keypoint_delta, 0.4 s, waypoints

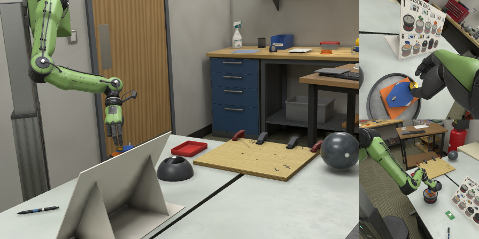R -261 541 1782, 4 100 -5, -1 -5 -100, 31, tips 15 24 124, 24 70 125, 7 70 126, -10 40 66. Base. Camera 1446, -1 25 97, 100 5 0

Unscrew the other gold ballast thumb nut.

R504523496493498512493501503t500500500m500500500r500500500 B500500500
